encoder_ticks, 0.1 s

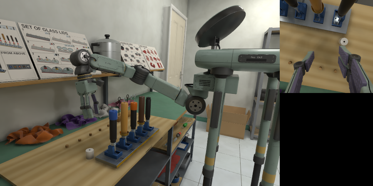R joints -15 115 -90 60 -56 107 -110, 588 444 185, -21 -5 -98, -19 98 0, 56. Torso joints 619. Base. Camera 50 986 427, 47 -86 -19, -87 -48 3
1873,3355,1021,2729,1408,3264,793,56,619,0,0,2048

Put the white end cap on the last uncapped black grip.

1868,3331,993,2796,1394,3162,971,56,619,0,0,2048
